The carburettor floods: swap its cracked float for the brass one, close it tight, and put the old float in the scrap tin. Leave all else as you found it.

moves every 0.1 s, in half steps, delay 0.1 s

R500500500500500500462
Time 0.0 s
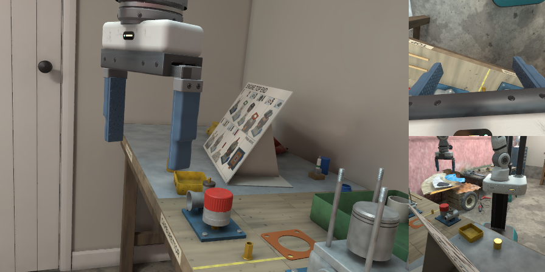C513 R487530342500600500431500572110e410419353

R504502511500528500500
R512508528500572500500
R523516551500600500500
R531522570500610500500
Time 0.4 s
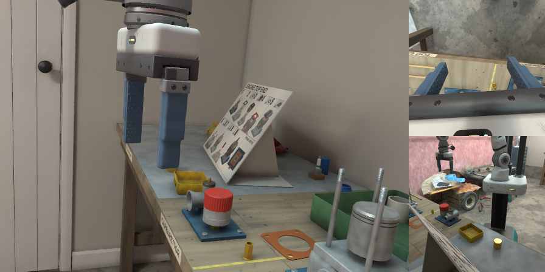C513 R489531347500600500467500594085e413420354

R536524585500612500500
R540526592500610500500
R540528597500610500500
R542530596502612499500
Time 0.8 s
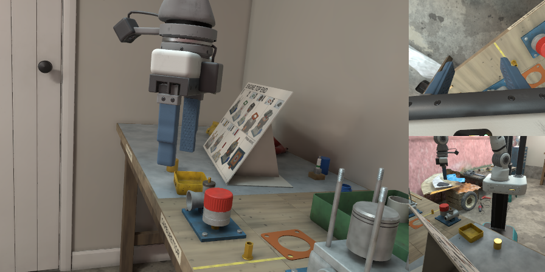C513 R499538369499600499554501584072e422424361

R542528596502612499500
R542528596502610499500
R541528594499610498500
R540528592499612498500
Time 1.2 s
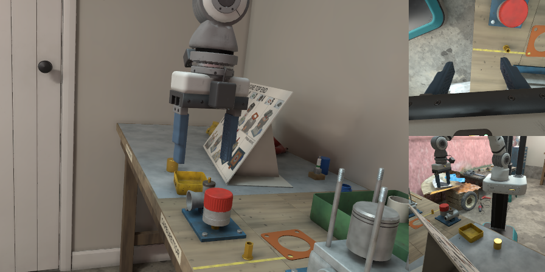C513 R506543386499600499595501530072e433430370

R535524584501612497500
R529520569502612499500
R522514550502612499500
R516510535502610499500
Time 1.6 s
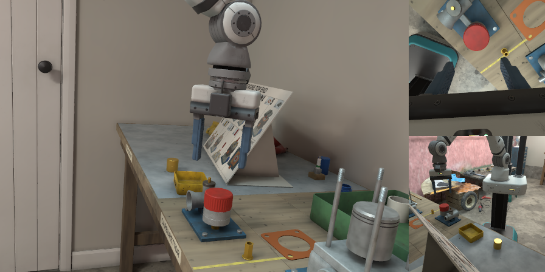C513 R513547401499600500587500451072e439437377

R508504518501582497500
R502502508500540500500
R500500500500510500500
R500500500
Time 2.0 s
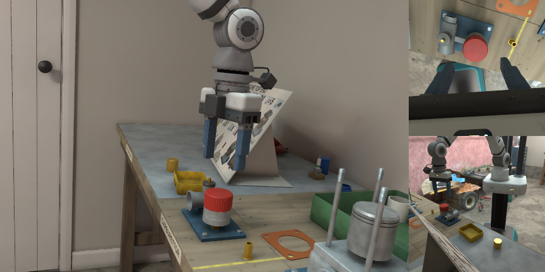C513 R514548403500600500563500423072e441438378

hold
R498510501
R499530503
R500550504
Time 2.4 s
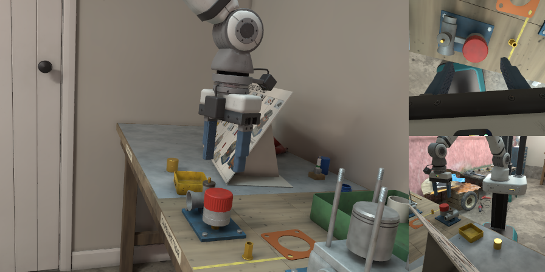C513 R514551404500600500564500423072e442439379

R500566504
R499568503
R499556503
R500538500
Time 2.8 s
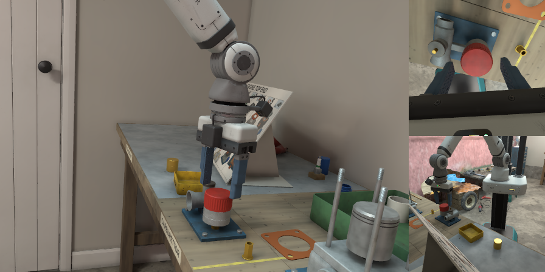C513 R514564404500600500564500423072e447445381

R499526498
R499514498
hold
R500500500
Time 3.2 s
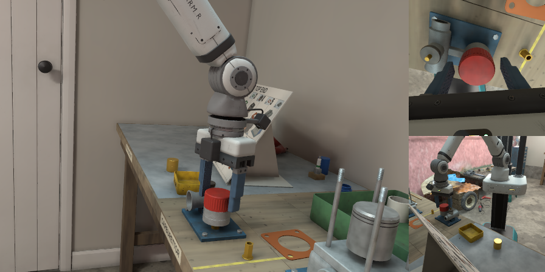C513 R514568404500600500564500423072e449446382

R500500500500500500460
R500500500500500500460
R500498500500500500460
R500498500500500500460
R500500500500500500460
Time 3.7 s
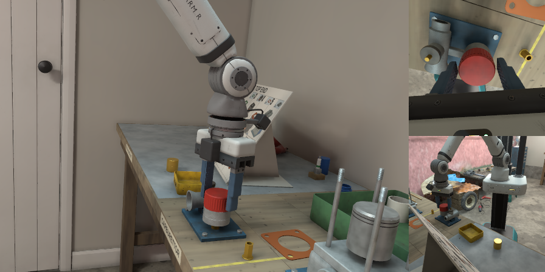C513 R514567404500600500564500423052e449446382

R500500500500500500490
R500500500500500500490
R500500500500500500490
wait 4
R500500500500454500500
R500500500500408500500
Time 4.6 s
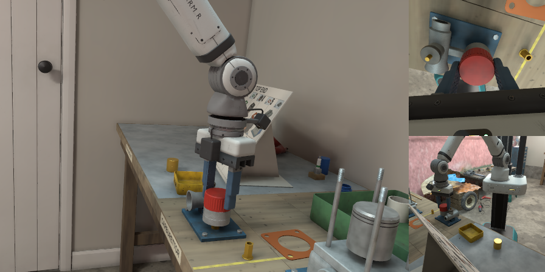C513 R514567404500600500572500430051e449446382

R502500499500384500500
R503500501500384500500
R503500501500384500500
R503500501500384500500
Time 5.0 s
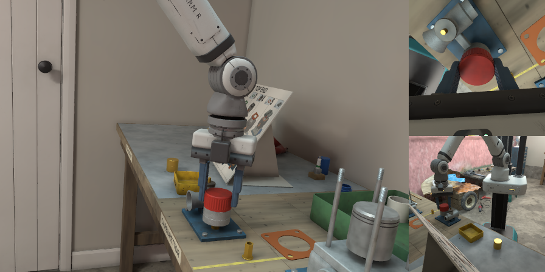C513 R514567404500600500600500496051e449446382

R503500501500384500500
R503500501501384502500
R503500501501384502500
R501500502500384500500
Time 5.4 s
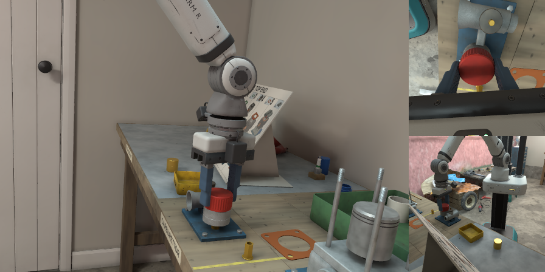C513 R514567404500600500570500572051e449446382

R501500502500384500500
R501500502500384500500
R501500502500386500500
R502500503500386500500
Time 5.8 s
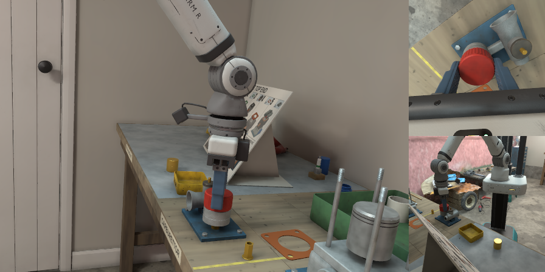C513 R514567404500600500493500600051e448446382

R501500502500384500500
R499500503500384500500
R499500503500384500500
R499500503500384500500
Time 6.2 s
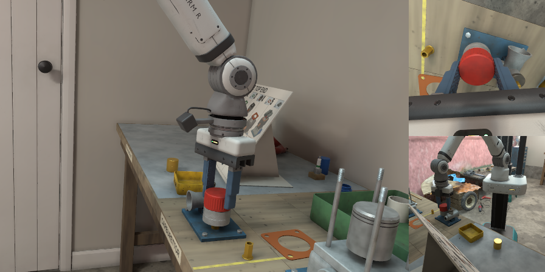C513 R514567404500600500415500553051e448446382

R499500503500384500500
R499500503500384500500
R499500503500384500500
R498500501500386500500
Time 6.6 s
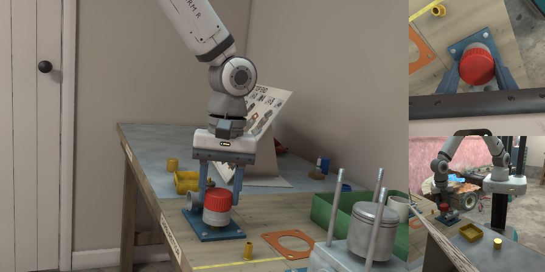C513 R514567404500600500402500483051e448446382

R498500501500386500500
R498500501500384500500
R498500501500384500500
R498500501500392500500
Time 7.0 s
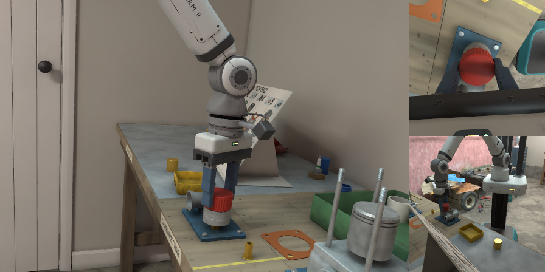C513 R514567404500600500456500410051e448446381

R498500501500430500500
hold
hold
hold
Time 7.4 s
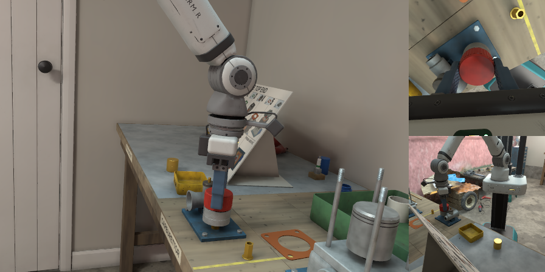C513 R514567404500600500485500401051e448446381

R498500501500500500511
hold
hold
hold
hold
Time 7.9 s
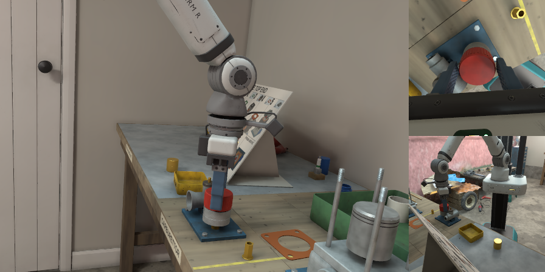C513 R514567404500600500486500401062e448446382

hold
R499500498500526500500
R501500497500570500500
R502500499500602500500
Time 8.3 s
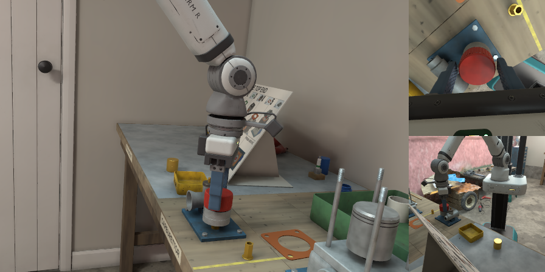C513 R514567404500600500464500407062e448446381

R500500500500614500500
R498500501500616500500
R500498500500616500500
R500498500500616500500
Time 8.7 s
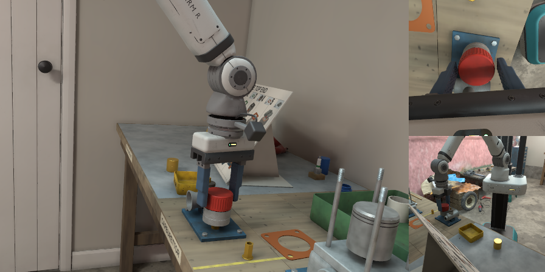C513 R514567404500600500407500464062e448446381

R500500500500616500500
R500500500500614500500
R500500500500614500500
R500500500500616500500
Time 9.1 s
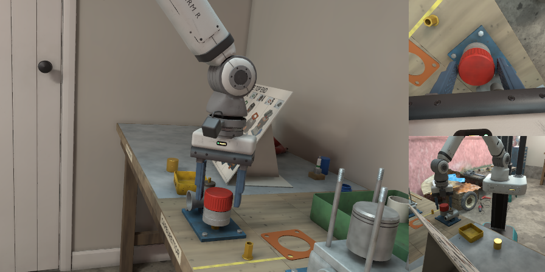C513 R514567404500600500411500545062e448446381

R500500500500616500500
R500500500500616500500
R500500500500616500500
R500498500500616500500
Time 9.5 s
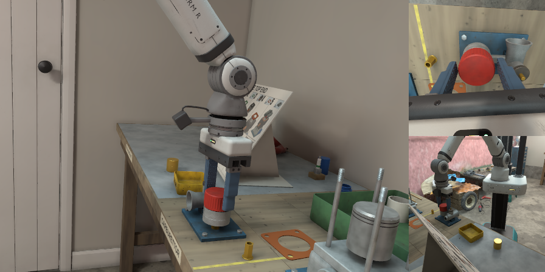C513 R514567404500600500474500597062e448446382

R500498500500614500500
R500500500500614500500
R500500500500616500500
R502500499500616500500
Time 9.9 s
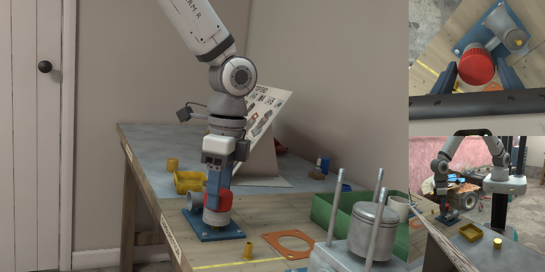C513 R514567404500600500554500584062e448446382

R502500499500616500500
R499500498500616500500
R500498500500616500500
R500498500500590500500
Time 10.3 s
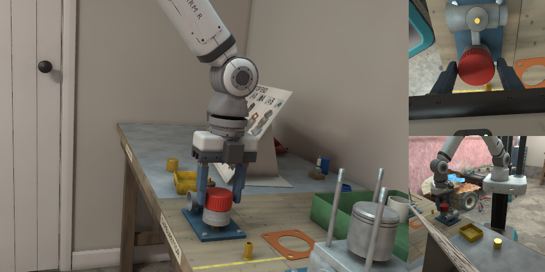C513 R514567404500600500599500515062e449446381

R500500500500546500500
hold
hold
R500500500499498498460
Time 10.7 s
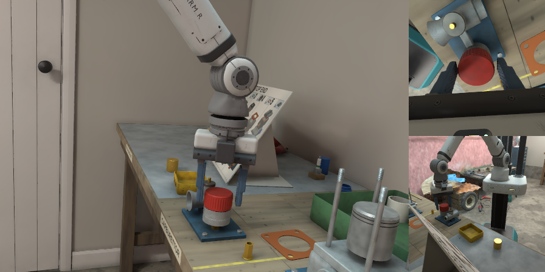C513 R514567404499600500600501495062e449446381

R500500500499498498460
R500498500500500500460
R500498500500500500460
R502498499502500499460
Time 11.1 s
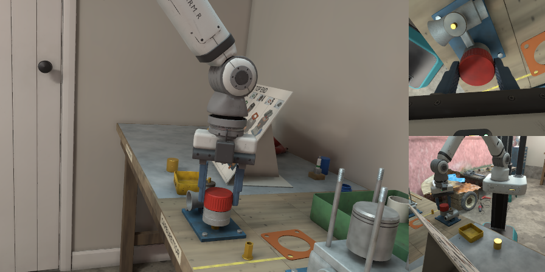C513 R514567404500600499600500495051e449446382

R502498499502500499490
R502498499500474500490
R502498499500430500490
R502498499500398500500
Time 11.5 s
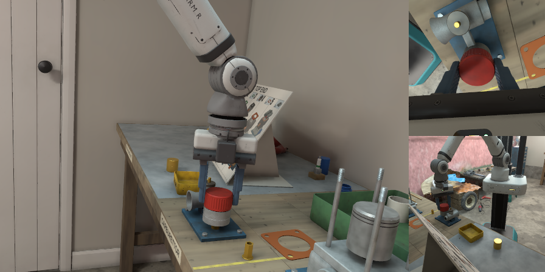C513 R514567404500600500598500518051e448446382

R502498499500386500500
R502498499500384500500
R502498499500384500500
R502498499500382500500
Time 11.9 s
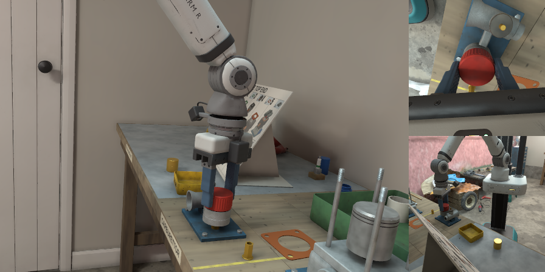C513 R514567404500600500554500584051e448446382

R502498499500382500500
R502498499500384500500
R502498499501384502500
R502498499501384502500
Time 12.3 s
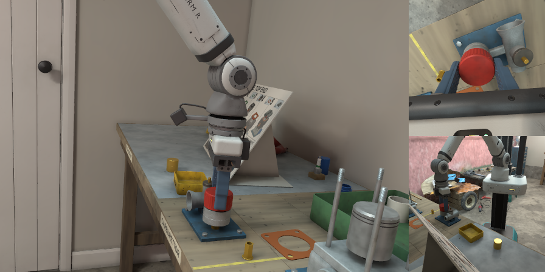C513 R514567404500600500473500596051e448446381

R502498499500384500500
R502498499500384500500
R502498499500384500500
R500498500500384500500
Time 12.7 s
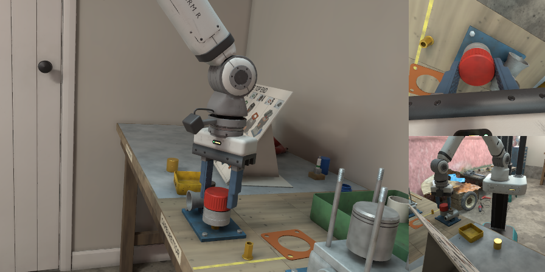C513 R514567404500600500411500545051e448446381

R500498500500382500500
R500498500500382500500
R500498500500384500500
R500498500500386500500
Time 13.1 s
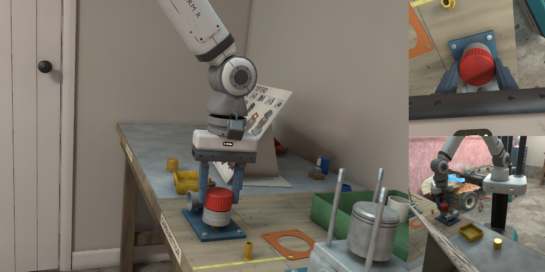C513 R514567404500600500407500463051e448446381

R500498500500386500500
R500498500500384500500
R500498500500384500500
R500498500500410500500
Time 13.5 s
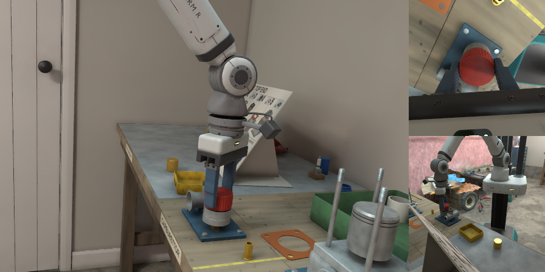C513 R514567404500600500465500406051e448446381

R500498500500454500500
hold
hold
hold
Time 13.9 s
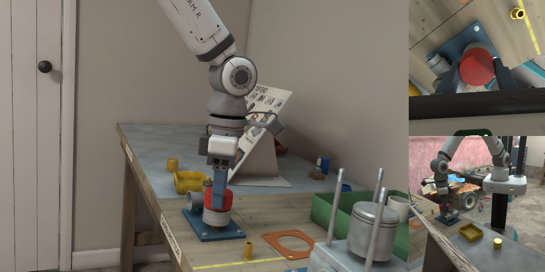C513 R514567404500600500485500401051e448446381

hold
hold
hold
hold
R500496500500500500511
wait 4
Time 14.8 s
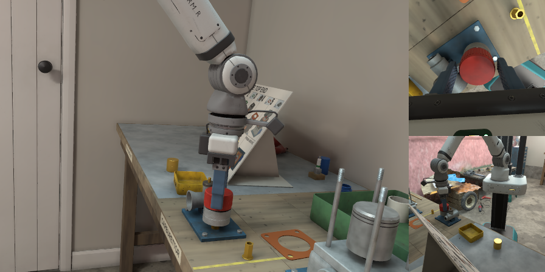C513 R514567404500600500485500401062e448446381

hold
R500500500498524501500
R500500500498568501500
R500500500500602500500
R499500498500614500500
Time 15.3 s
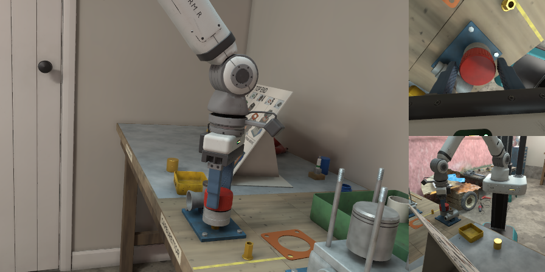C513 R514567404500600500437500422062e448446381

R499500498500616500500
R500500500500616500500
R500500500500616500500
R500500500500616500500
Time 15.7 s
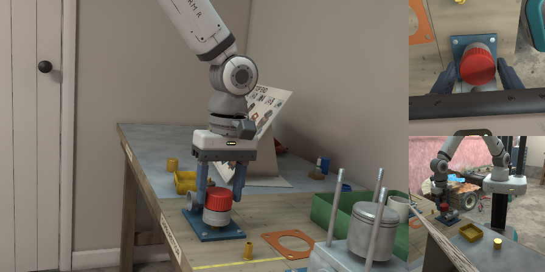C513 R514567404500600500401500484062e448446381

R500500500500616500500
R500500500500616500500
R500498500500614500500
R500498500500614500500
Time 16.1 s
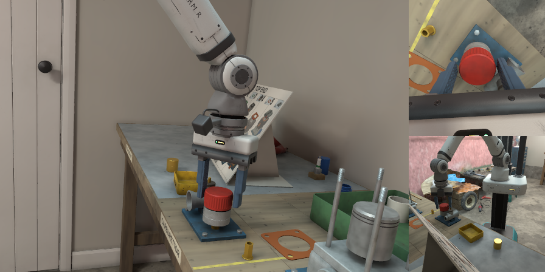C513 R514567404500600500422500563062e448446381

R500500500500616500500
R500500500500616500500
R498500501500616500500
R498500501500616500500
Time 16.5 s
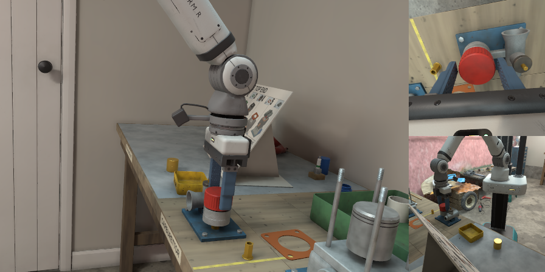C513 R514567404500600500495500600062e448446381

R500500500500614500500
R502500499500614500500
R499498498500616500500
R499498498500616500500
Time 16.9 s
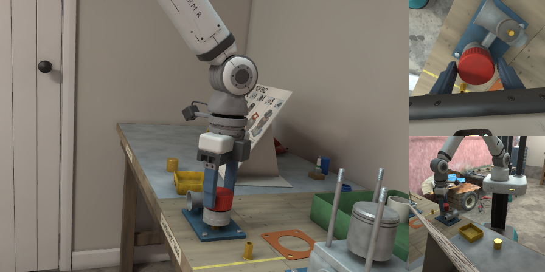C513 R514567404500600500571500571062e448446381

R500500500500616500500
R500500500500616500500
R500500500500590500500
R500498500500546500500
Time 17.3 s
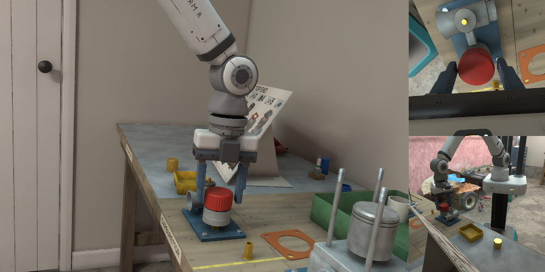C513 R514567404500600500600500501062e448446381

R500500500
hold
R500500500500498500460
R500498500500498500460
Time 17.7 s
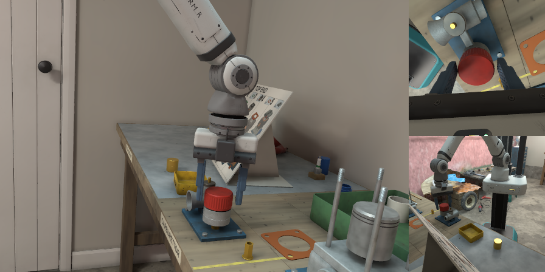C513 R514567404500600500600500495062e448446381

R500500500500500500460
R500500500500500500460
R502500499500500500490
R502500499502500499490
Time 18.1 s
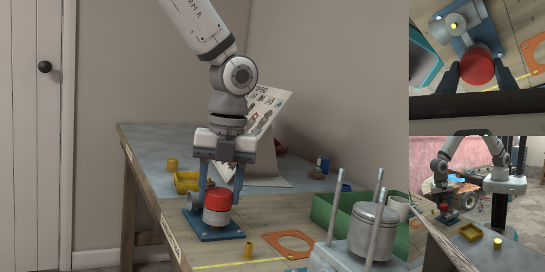C513 R514567404500600500600500496051e448446381

R502500499502476499490
R502500499500430500500
R502500499500396500500
R502500499500384500500
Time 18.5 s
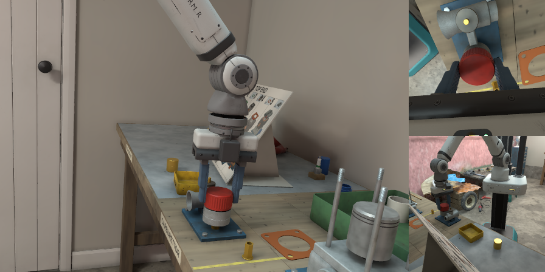C513 R514567404500600500593500537051e448446381

R502500499500384500500
R502500499502384499500
R502500499502384499500
R502500499500382500500
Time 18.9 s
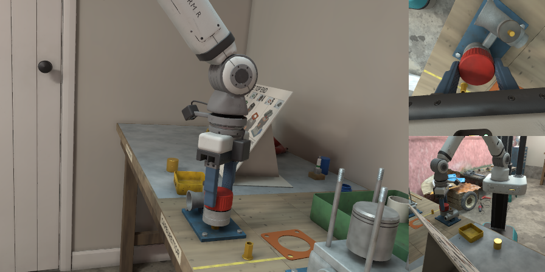C513 R514567404500600500535500593051e448446381

R502500499500382500500
R502500499500382500500
R502500499501384502500
R502500499501384502500
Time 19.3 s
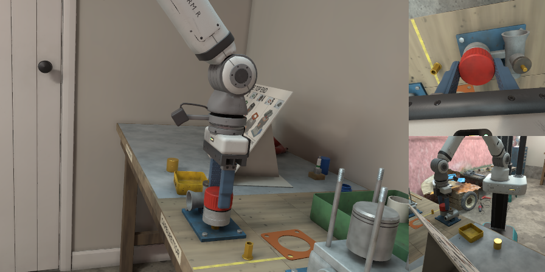C513 R514567404500600500454500589051e448446381

R502500499501382502500
R500500500501382502500
R500500500501384502500
R500500500501384502500
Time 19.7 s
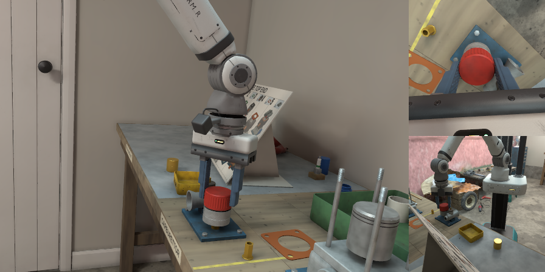C513 R514567404500600500403501525051e448446381

R500500500501384502500
R500500500501384502500
R500500500501384502500
R500500500499384503500
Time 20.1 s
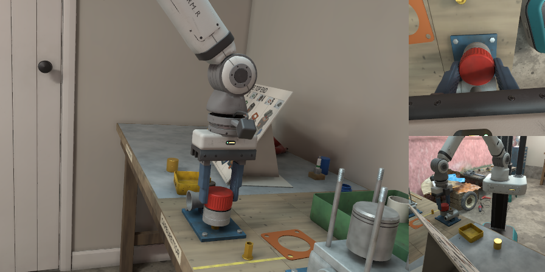C513 R514567404501600500417501444051e448446381

R500500500498384501500
R500500500498384501500
R500500500498410501500
R500500500498454501500
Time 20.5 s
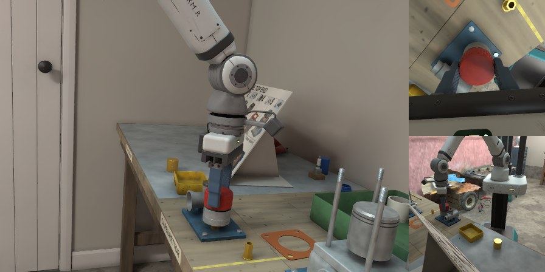C513 R514566404500600500480500402051e448446381

hold
hold
hold
R500500500498500501511
hold
